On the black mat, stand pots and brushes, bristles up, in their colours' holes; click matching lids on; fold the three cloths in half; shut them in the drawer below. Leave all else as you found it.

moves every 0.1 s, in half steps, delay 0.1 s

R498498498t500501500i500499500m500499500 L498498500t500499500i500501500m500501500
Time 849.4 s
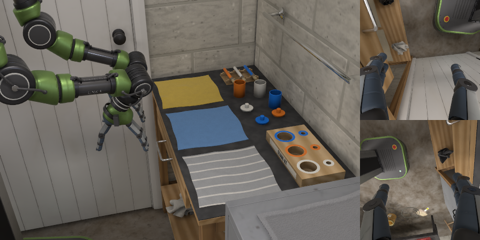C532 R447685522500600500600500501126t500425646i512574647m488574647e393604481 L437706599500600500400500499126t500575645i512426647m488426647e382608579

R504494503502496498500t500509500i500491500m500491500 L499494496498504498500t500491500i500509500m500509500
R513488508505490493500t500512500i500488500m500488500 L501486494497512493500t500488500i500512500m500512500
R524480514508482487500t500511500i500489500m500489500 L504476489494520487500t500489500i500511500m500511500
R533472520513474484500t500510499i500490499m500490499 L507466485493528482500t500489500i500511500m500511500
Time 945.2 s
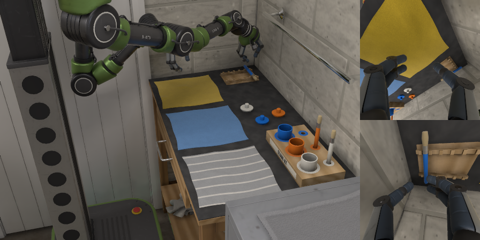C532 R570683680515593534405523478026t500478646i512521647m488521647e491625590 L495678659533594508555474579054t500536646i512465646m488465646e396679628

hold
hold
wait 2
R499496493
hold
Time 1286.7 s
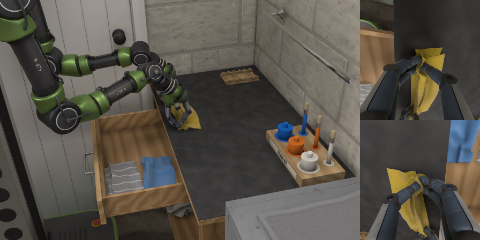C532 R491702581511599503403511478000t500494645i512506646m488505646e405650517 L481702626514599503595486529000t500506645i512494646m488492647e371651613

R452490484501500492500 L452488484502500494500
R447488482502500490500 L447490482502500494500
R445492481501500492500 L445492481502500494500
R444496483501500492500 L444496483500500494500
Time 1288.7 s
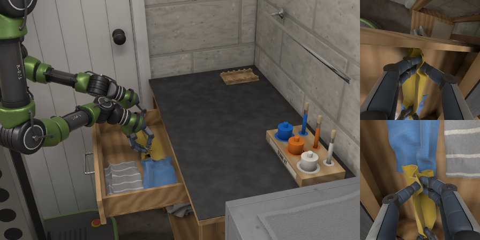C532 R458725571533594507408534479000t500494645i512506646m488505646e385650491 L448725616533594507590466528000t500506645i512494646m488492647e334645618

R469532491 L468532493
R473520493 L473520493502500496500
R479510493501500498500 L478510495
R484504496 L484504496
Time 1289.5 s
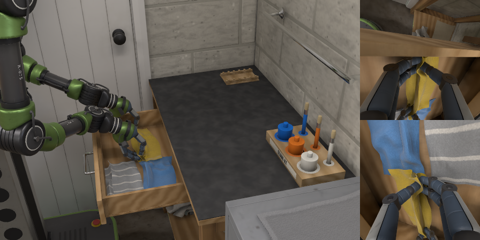C532 R452729570535593508409536479000t500494645i512506646m488505646e386650489 L442729615535593508589464527000t500506645i512494646m488492647e331644620

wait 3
R500500500 L500500500
hold
hold
R498500499500500506500t500524485i500482491m500482490 L498502499498500506500t500476485i500518490m500520490
R496500498497500512500t500508494i500495496m500496496 L496502498496500509500t500492494i500504496m500506496
R494500500497500518500t500489499i500511500m500512499 L494500498496500516500t500511499i500489499m500490499
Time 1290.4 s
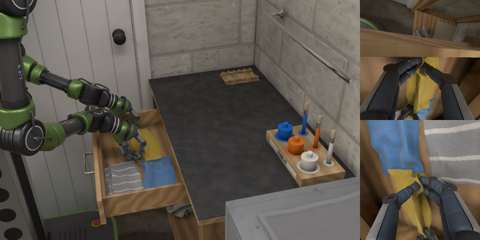C532 R451729570532594507408533479000t500493645i512507646m488506646e386650489 L441729615533594507590467528000t500506645i512494646m488492647e332644620

R492500499495500522500t500483501i500516501m500517501 L491500496497500518500t500518501i500483501m500485500
R490498498494500526500t500480501i500518501m500519501 L489500495495500522500t500520502i500482502m500484501
R487496499495498528500t500488501i500511501m500511501 L487498495494500524500t500512501i500489501m500490501
R486496498495498528500t500496500i500504500m500504500 L483498493494500524500t500504500i500496500m500496500
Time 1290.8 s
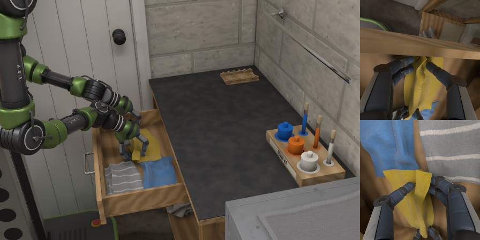C532 R450729570519598504404519478030t500475645i512523646m488523646e385650491 L439730614521598505593478529030t500525645i512477647m488477647e333645619

R481496499494500530500 L481498494494502524500
R481494499493500527500 L477498493494502524500t500499500
R478494500493500527500 L475498492494500524500
R479494498494500526500 L473496491494500524500
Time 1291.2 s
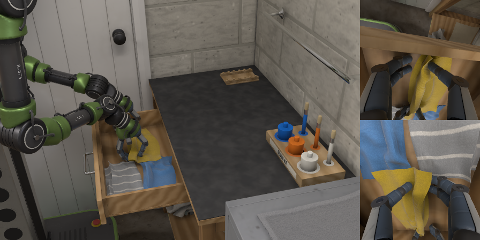C532 R447729569504600501403504478031t500475645i512523646m488523646e385650493 L436729613509600502595491529031t500525645i512476647m488477646e334645618

R477494497494500524500 L473496491495500522500
R479494498495500522500t500504499i500497499m500497499 L477496493496500520500
R481494499497500518500t500506498i500495499m500495499 L479496493497500516500
R485496500497500512500t500500501i500500501m500500501 L481496494498500510500
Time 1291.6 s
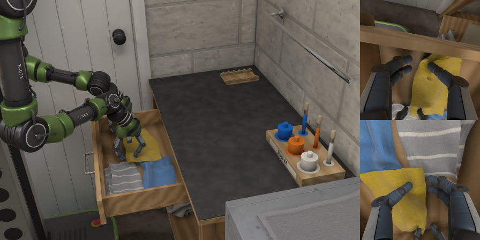C532 R442728569489599498403489478026t500478644i512521646m488521646e386651495 L431729612495600499596505529031t500524645i512476647m488477646e335646617

R486498498t500498501i500502501m500502501 L483498495
R487500499 L484500496
R488498497i500501500 L488498497
R492492499t500499500 L493492497
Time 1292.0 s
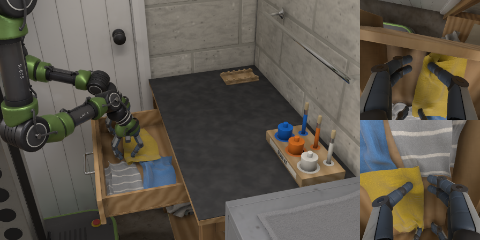C532 R440728569487599497403486478029t500476645i512523647m488523647e386651495 L429729611494600498596507529031t500524645i512476647m488477646e334645618

R496484498 L494482498
R502470501 L500470500
R506456500 L504456500
R509440499 L509440499
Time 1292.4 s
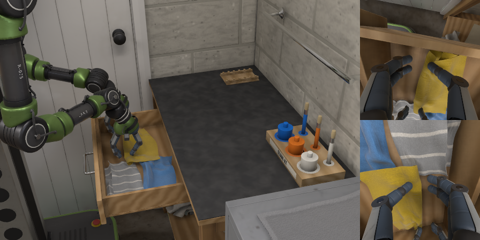C532 R440723569487599497403486478030t500476645i512523647m488523647e386651494 L428724611494600498595507529031t500524645i512476647m488477646e333645618

R512426497 L514426497
R516414494 L515414495
R518410493 L518408494
R519410491 L518410493
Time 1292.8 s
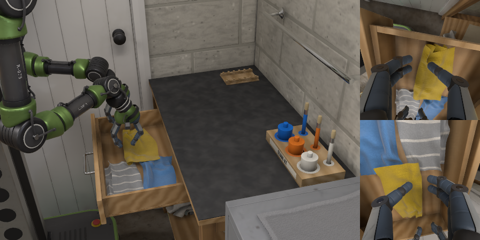C532 R442712568487599497403487478030t500476645i512523647m488523647e385650494 L431713611494600498596507529031t500524645i512476647m488477646e333645618

R519416491 L518416493
R517434492 L516434494
R511454494 L510454496
R506474496 L506474496
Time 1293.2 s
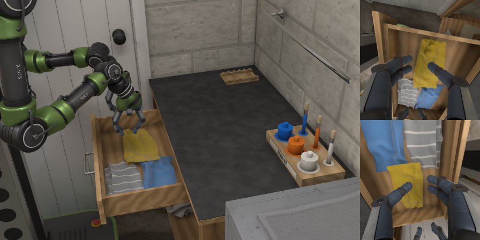C532 R446698567487599497403486478030t500476645i512523647m488523647e385651496 L434699609494600498596507529031t500524645i512476647m488477646e335646618

hold
hold
hold
hold
R497512503501500498500t500502500i500498500m500498500 L497512503502500496500t500499500i500502500m500501500
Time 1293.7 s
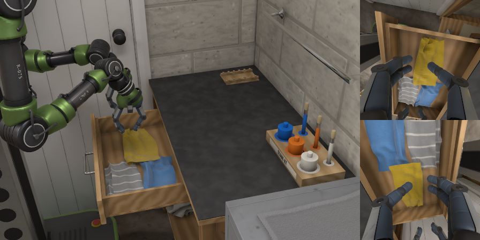C532 R446696567487599497403486478030t500476645i512523647m488523647e386651496 L434697609494600498596507529031t500524645i512476647m488477646e336646618

R491526505502502494500t500505499i500496499m500495499 L496526505501502492500t500494499i500505499m500504499
R485544509502502490500t500501500i500498500m500498500 L494544508504502486500t500498500i500502500m500502500
R480556511504502486500i500500501 L493554510504502480500t500493498i500505499m500505499
R479564515504504484500i500501500m500501500 L492562509506504476500t500502501i500499501m500500501
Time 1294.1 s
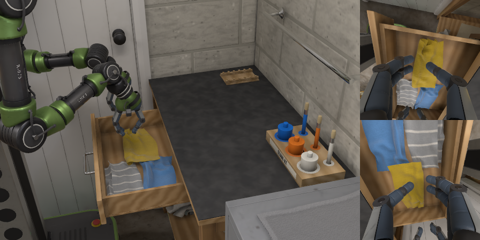C532 R445703568491600498403491479025t500478645i512521647m488520647e385650494 L434703611500600500596500528024t500520645i512480646m488479646e332644619

R479568515504504484500m500501500 L492564509506504476500
R481568514504504484500 L492566509505504478500
R482570512504502486500 L492568509504502480500i500499500m500499500
R485570509502502490500 L495568507504502486500
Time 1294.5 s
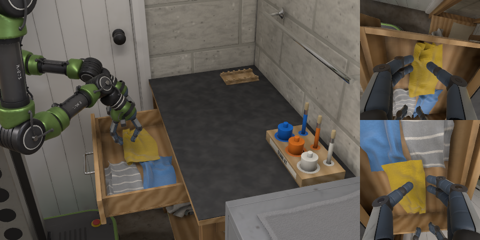C532 R442714571500600500402500481027t500477645i512521646m488521647e385650491 L433715612513599503596487526026t500522646i512479647m488479647e327642620

R491570507 L496566505
R496564505 L497562503502502496500
R498558504501500498500 L497554503
R498544504 L499540502
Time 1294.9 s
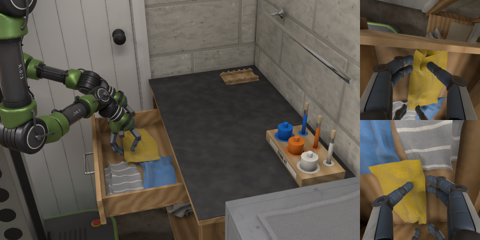C532 R441726572503600500402503481027t500477645i512521646m488521647e387650492 L433726613516599504595483525027t500523646i512479647m488479647e328642620

R497530501 L499528502
R498518499 L500518500
R498512499 L498512499
hold
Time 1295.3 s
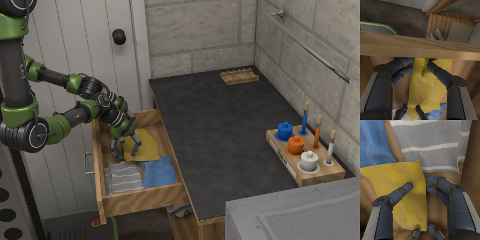C532 R440730572503600500402503481027t500477645i512521646m488521647e387650493 L433730613516599504595483525027t500523646i512479647m488479647e329643619

R500504500
hold
L500500500
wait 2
L500500496
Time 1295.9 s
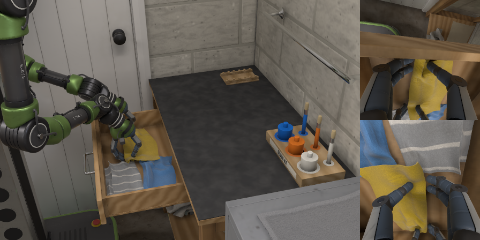C532 R440731572503600501402503481027t500477645i512521646m488521647e387651493 L433730613517599504595483525027t500523646i512479647m488479647e329643619

R498502499 L500500494
R498504499 L500500489
L502500490
R500502500 L500502494
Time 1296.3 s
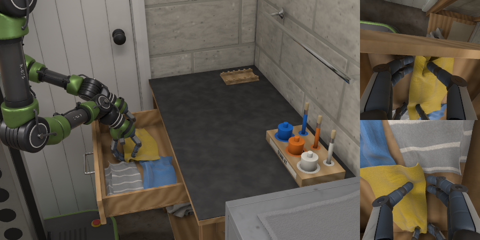C532 R440731572503600501402503481027t500477645i512521646m488521647e387651493 L433730612517599504595483525027t500523646i512479647m488479647e330643621

R500502500 L499504497
hold
hold
L501500498
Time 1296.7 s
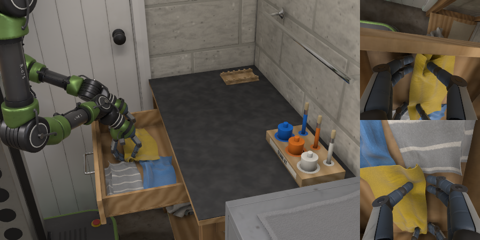C532 R440732572503600501402503481027t500477645i512521646m488521647e387651494 L433731612517599504595483525027t500523646i512479647m488479647e330643621

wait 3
Rt500505500i500496500m500495500 Lt500494500i500505500m500505500
L498500499
Ri500496500m500495500 Lt500494500i500505500m500505500
Rt500505500i500496500m500495500 Lt500494500i500506500m500505500
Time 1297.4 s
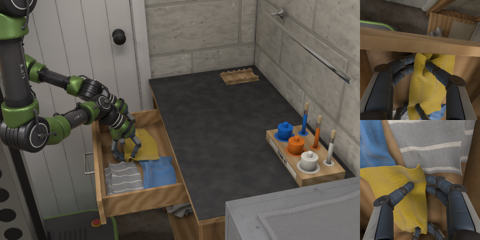C532 R440731572503600501402503481020t500481645i512518646m488518647e387651494 L433731612517599504595483525018t500518646i512482647m488482647e330643621

Rt500505500i500496500m500495500 Lt500494500i500505500m500505500
Rt500505500i500496500m500495500 Lt500494500i500506500m500505500
R498502499t500505500i500496500m500495500 L500502500t500494500i500506500m500505500
Rt500505500i500496500m500494500 Lt500494500i500506500m500505500
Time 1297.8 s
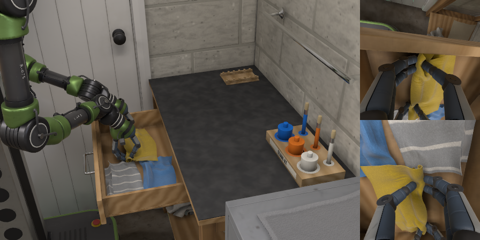C532 R440731572503600501402503481012t500485646i512515646m488514647e387651494 L433731612516599504595483525008t500512646i512487647m488487647e330643621

Rt500505500i500496500m500494500 L500502500t500494500i500506500m500505500
Rt500501499i500495500m500493499 L500502500t500494500i500506500m500505500
R499502497t500500499i500495500m500492499 Lt500494499i500507499m500505500
Ri500494500m500492499 Lt500497499i500508499m500506500
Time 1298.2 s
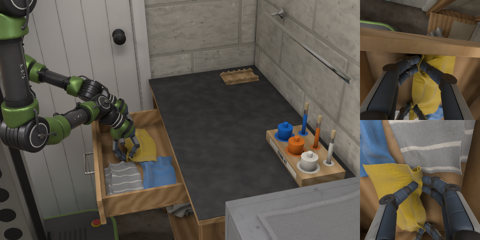C532 R440731572503600501402503481007t500486646i512511647m488510648e387651494 L433731612517599504595483525000t500507647i512492648m488491647e330643621

Ri500494500m500492499 Li500505498m500507499
Rt500501500i500494500m500492499 Li500503498m500508499
Ri500493499 Lt500485493i500511495m500510495
R501502498t500507497i500494497m500492496 L500500500t500475486i500519491m500516491
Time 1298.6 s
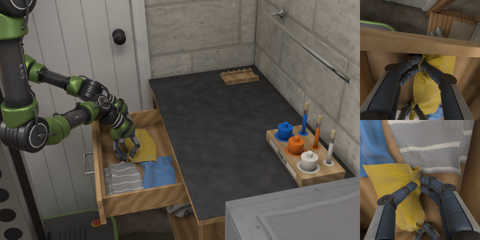C532 R440731572503600501402503481005t500484646i512507648m488507649e387651493 L433731612517599504595483525000t500509648i512494648m488494648e330643621

R501502498t500519492i500486493m500484492 Lt500467479i500526486m500522486
R500500500t500528485i500480488m500476486 L500500500
R500500500t500529484i500478487m500474485 L500502500
Rt500524486m500478487
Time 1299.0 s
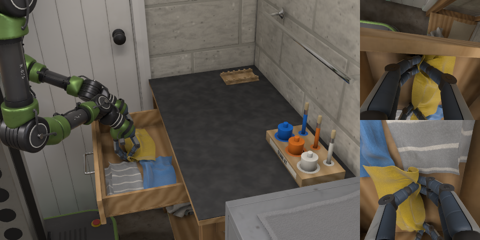C532 R440731572503600501402503481000t500490644i512502646m488502646e387651493 L433731612516599504595483525000t500507646i512494647m488495647e330643621

L498502499
Ri500481489
hold
L496500498
L496502498
hold
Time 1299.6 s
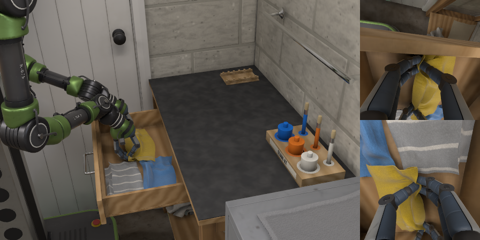C532 R440731572503600501402503481000t500490643i512502645m488502646e387651494 L433732612517599504595483525000t500507646i512495647m488495647e330643621

hold
hold
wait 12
R503490499 L500488500
R505474498501500498500 L502474501
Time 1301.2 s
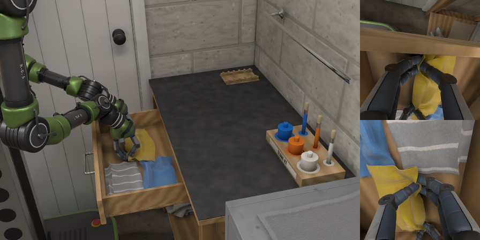C532 R440731572503600501402503481000t500490643i512502645m488501646e387651493 L433731612517599504595483525000t500507646i512495647m488495647e330643621

R509454499502500494500 L506454500500498500500
R513440499 L508440501
R515434500502498494500 L513432501
R517430501500498494500 L514430502
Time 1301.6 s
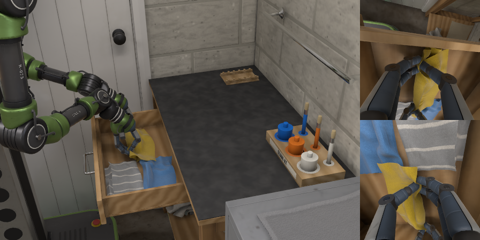C532 R443722572506600502402506481000t500490643i512502645m488501646e386650491 L434722612516599504595483526000t500507646i512495647m488495647e328642621

R517430501501498492500 L517430501498498499500
R517430501500498494500 L517428501
R518432499500498494500 L519428501
R520430500500498494500 L519430501
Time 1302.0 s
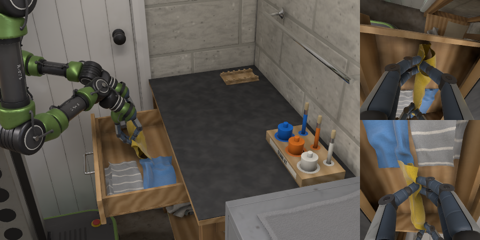C532 R446710572510599503403510480000t500490643i512502645m488501646e385650490 L437710612517599503595483527000t500507646i512495647m488495647e327642620

R520430500500498494500 L521430502
R520430500 L521430502
R521432502502498496500 L522430500500498500500m500522488
R522434500 L522432500
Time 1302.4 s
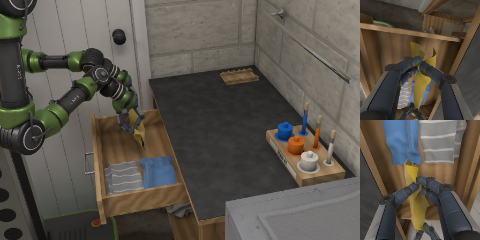C532 R449700572512599503403513479000t500490643i512502645m488501646e385650491 L440700613517599503595483527000t500507646i512495647m488495647e329643619

R522438500 L522438500
R520444500 L519444501
R515458500 L514458502
R509470499 L511470500
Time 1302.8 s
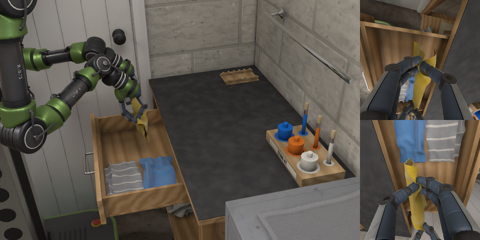C532 R453689573513599504403514479000t500490643i512502645m488501646e385650493 L444689613517599503595483528000t500507646i512495647m488495647e332644618

R504482500 L507480499
R503486499 L503486499
hold
hold
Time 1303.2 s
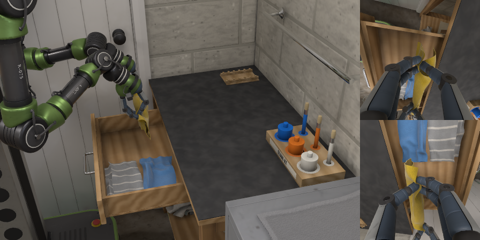C532 R454686573513599504403514478000t500490643i512502645m488501646e386651494 L445686613517599503595483528000t500507646i512495647m488495647e335645618

hold
hold
hold
hold
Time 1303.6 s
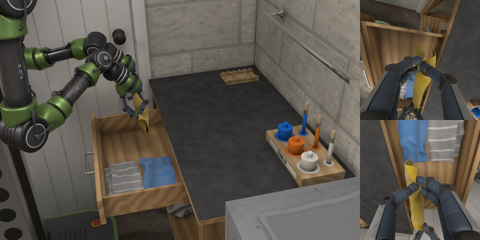C532 R454686573513599504403514478000t500490643i512502645m488501646e386651494 L445686613517599503595483528000t500507646i512495647m488495647e335645618

hold
hold
R506484500499498497500 L507484499
R514470502499496497500 L515470500
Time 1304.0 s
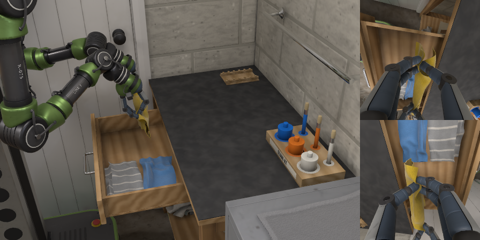C532 R454685573513599503403514478000t500490643i512502645m488501646e386651495 L445685613517599503595483528000t500507646i512495647m488495647e335646618

R527450503500496496500 L528450501
R537438505500494494500 L538438503503498499500
R550438506 L552438505
R561446509500496494500 L562446507501498498500
